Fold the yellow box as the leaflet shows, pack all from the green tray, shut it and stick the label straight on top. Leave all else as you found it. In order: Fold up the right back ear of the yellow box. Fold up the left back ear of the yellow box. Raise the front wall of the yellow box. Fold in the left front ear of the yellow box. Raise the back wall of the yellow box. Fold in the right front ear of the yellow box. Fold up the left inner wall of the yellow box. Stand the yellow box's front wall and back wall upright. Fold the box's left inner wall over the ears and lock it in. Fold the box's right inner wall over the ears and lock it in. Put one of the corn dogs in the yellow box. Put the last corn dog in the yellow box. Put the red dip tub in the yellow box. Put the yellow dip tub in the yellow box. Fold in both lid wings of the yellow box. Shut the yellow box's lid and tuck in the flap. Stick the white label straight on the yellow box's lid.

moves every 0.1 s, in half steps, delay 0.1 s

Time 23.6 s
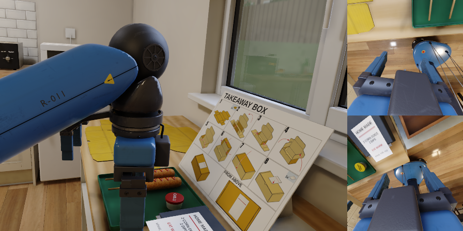C515 R491564339500600500511500401094e429530295 L433584439500600500511500401094e384540378

hold
B500501500
B500504501
B499509502
B498513503
B498517504
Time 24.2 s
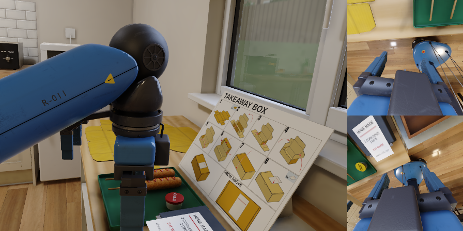C515 R491564341500600500511500401094e429530297 L433584441500600500511500401094e384540380

B498521505
B497526506
B497529507
B497532508
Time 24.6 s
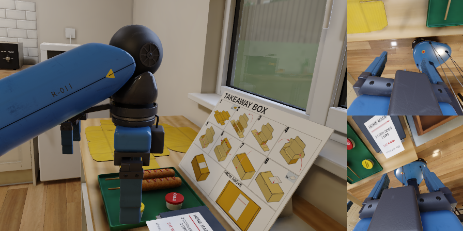C515 R488564352500600500512500401094e427530306 L429584451500600500512500401094e381540389

B496536509
B495539509
B495542510
B496544510
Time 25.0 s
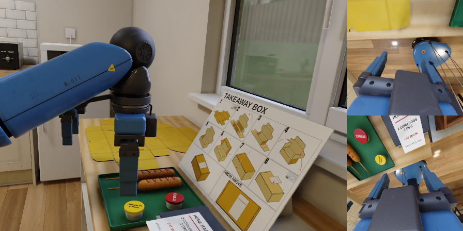C515 R484564370500600500515500401094e424530323 L422584468500600500515500401094e376540405

B495547511
B495549512
B494551512
B494553512
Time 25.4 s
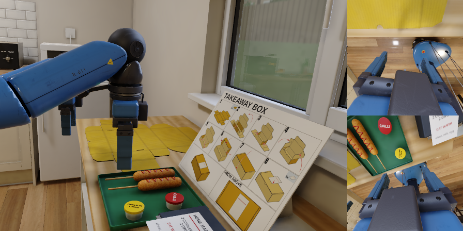C515 R478564395500600500518500402094e420530345 L413584490500600500518500402094e368540425

B494554513
B494555513
B494555513
B494555513
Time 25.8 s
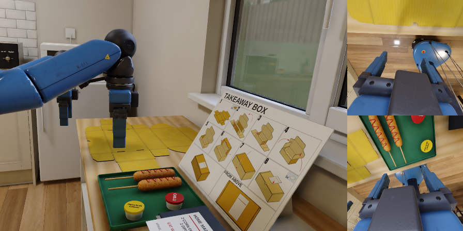C515 R469564422500600500522500402094e413530371 L401584515500600500522500402094e359540449

B494555514
B493555513
B494555513
B494554513
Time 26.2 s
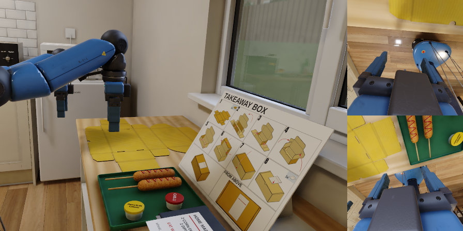C515 R460564450500600500526500403094e406530397 L387584540500600500526500403094e348540472

B494552512
B494550512
B495548511
B495546511
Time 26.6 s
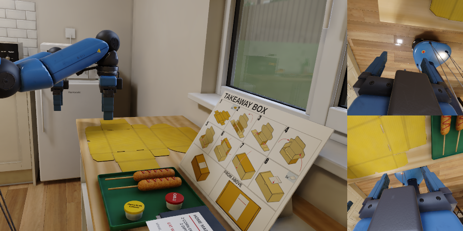C515 R449564477500600500530500405094e397530421 L373584564500600500530500405094e337540494

B495544510
B496541510
B496538509
B496534508
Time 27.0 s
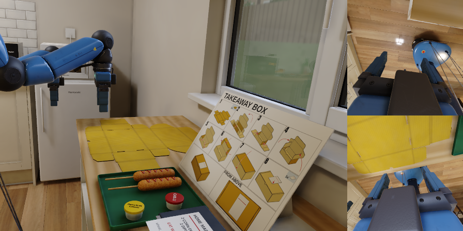C515 R440564499500600500533500406094e390530441 L361584583500600500533500406094e327540512

B497531507
B497527507
B497524506
B498520505
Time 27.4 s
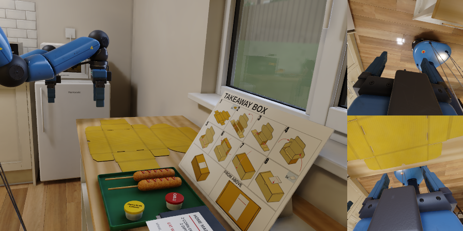C515 R433564514500600500535500406094e384530455 L352584597500600500535500406094e320540525

B499515504
B499511503
B499507501
hold
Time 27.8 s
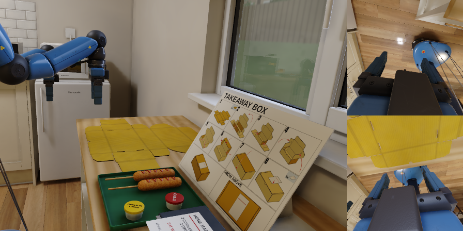C515 R429564522500600500536500407094e381530462 L347585604500600500536500407094e316540531

hold
hold
hold
hold
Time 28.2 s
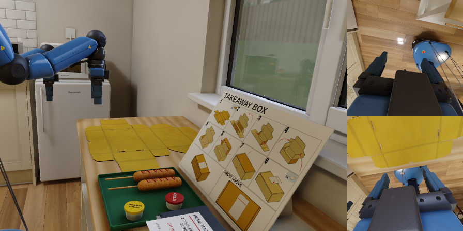C515 R429564522500600500536500407094e381530463 L347584604500600500536500407094e316540532

hold
E494501
E474503
E444506
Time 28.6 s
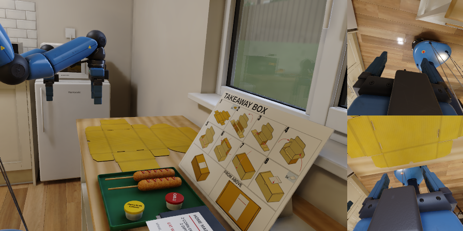C515 R429564522500600500536500407094e381530463 L347584604500600500536500407094e316540532

E411509
E382512
E364514
E357515
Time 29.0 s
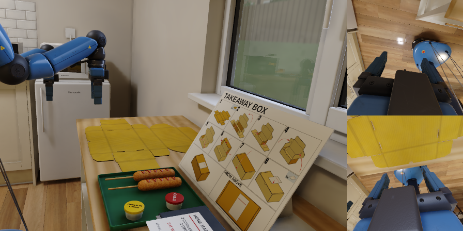C515 R429564522500600500536500407094e381530463 L347584604500600500536500407094e315540532

E363514
E382512
E412509
E447506
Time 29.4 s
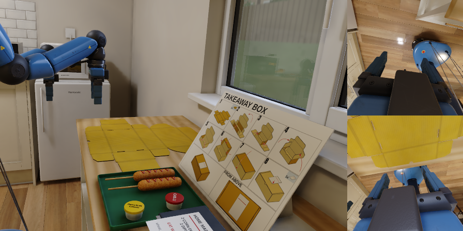C515 R429564522500600500536500407094e381530463 L347584604500600500536500407094e315540532

hold
hold
hold
hold
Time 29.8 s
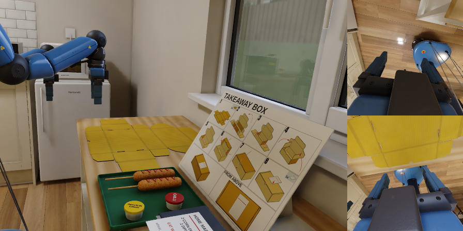C515 R429564522500600500536500407094e381530463 L347584604500600500536500407094e315540532

hold
hold
R528510483501500496489 L545500489501500496490
R557518464504500491478 L592500480503500493479
R567522455504500491500 L610500476504500491500
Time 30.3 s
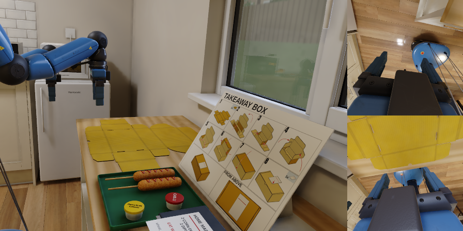C515 R433566520502600501536500407094e381530462 L354584602502600501536500407094e316540532

R567524455504500491467 L611500474504500489469
R565524459504500489500 L609500473504500489500
R565520461504500489484 L608500475504500489478
R565520459504500489500 L606502477502500490500
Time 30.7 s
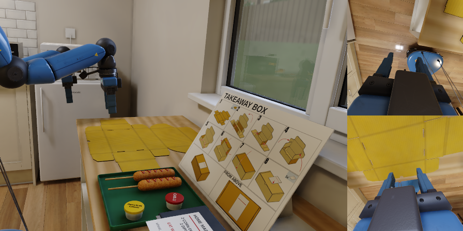C515 R447571510510599504536500407054e383531457 L378584597509600504536501407057e319540535

R565522459504500491489 L607502477502500490489
R565522459504500491500 L610500476504500489500
R565520459504500489489 L608500475504500489490
R566520457504500489500 L608500475502500488500
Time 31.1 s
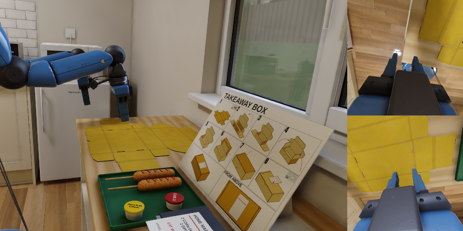C515 R462576501517598507536501407032e387531453 L401585592516599507536501407035e327539540

R565520459502500488489 L608498475502500488489
R563520460502502488500 L606498475504500491500
R563522458504502491492 L607500477504500491490
R565524459504500491500 L607500477504500489500
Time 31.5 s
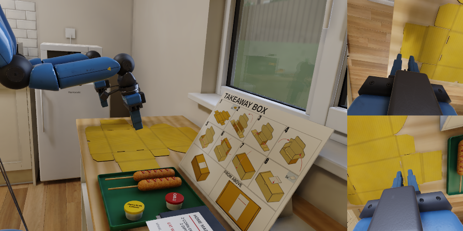C515 R476580492525596509536500407010e391530450 L425585586523597509536500407014e339536543

R564526462504500489492 L607500477504500489490
R559534469504500491500 L605508478504500491500
R555544480502500494500 L601522483504500491500
R545552496501500496500 L581544497
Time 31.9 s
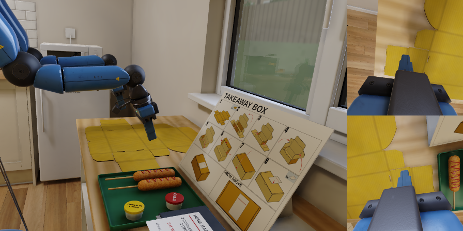C515 R490588485531594512536500407000e397527448 L448587582529595512537500407000e354530546

R534556507 L557564509
R521542508 L532554510499502497500
L511524504
R497500501 L499502502501500498500
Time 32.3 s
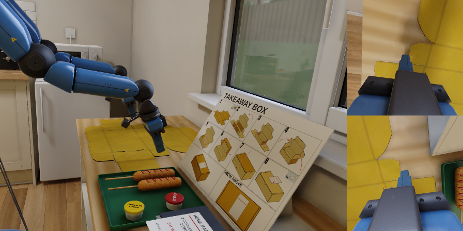C515 R497598485531594512536500407000e406521450 L459598582531594512536500407000e368521549

hold
hold
hold
R500516500 L499518502
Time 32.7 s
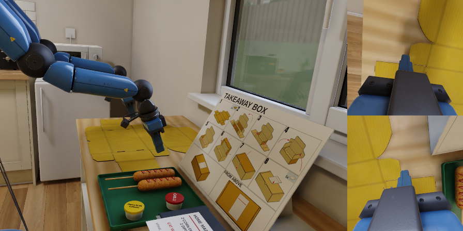C515 R496597485532594513536500407000e406521450 L459597582532594512536500407000e368521549

R498528499 L496532500
R494526498 L494528498
R493516497 L493516497
R485508494 L485506494
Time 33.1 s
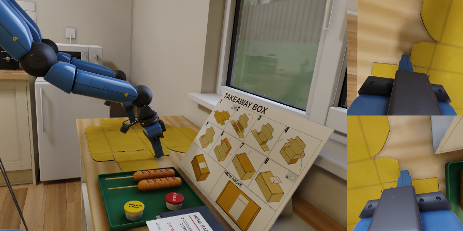C515 R496603485532594512536500407000e407520450 L458603582532594512536500407000e369520549

R478500491 L478500491
R466500487 L468498488
R461500485 L463500486
R461500485 L461500485
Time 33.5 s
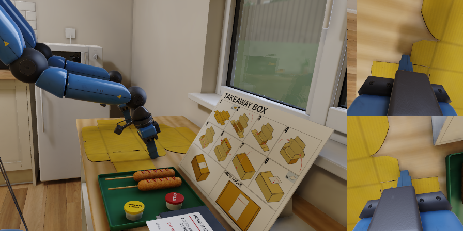C515 R490603483532594513536500407000e402525448 L453603580532594512536500407000e363525547

R465500486 L463500486
R472500489 L472500489
R483498494 L483500494
R498494499 L496492499
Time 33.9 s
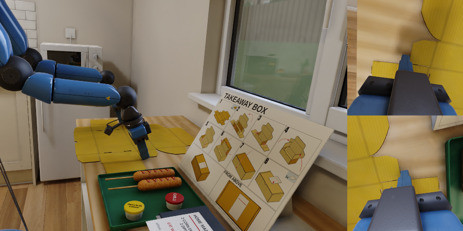C515 R483603480532594513536500407000e393530445 L446603577532594512536500407000e354530544

R509490504 L510482495
R518486503500500494500 L532476467502500494500
R520486499502500490500 L547478434504500491500
R512490496503500493500 L546490415503500493500
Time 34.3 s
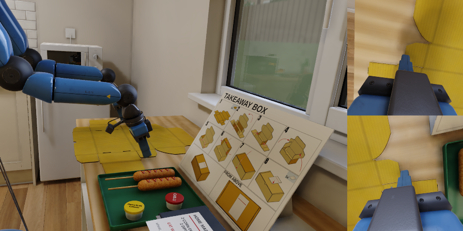C515 R486601481534593513536499407000e393530445 L450600572534593513536500407000e354530543

L538502412
L525516435
L516522465
R499500502 L505530487
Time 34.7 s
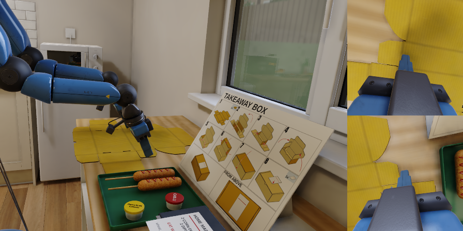C515 R487600480536592514536500407000e392531444 L457601557536592514536500407000e359529537

L499530497
L496526500
hold
L496526500
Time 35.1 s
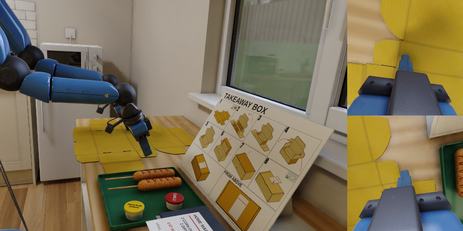C515 R486599480537592514536500407000e392531444 L458603556538591515536500407000e361528537

hold
hold
hold
R506502502
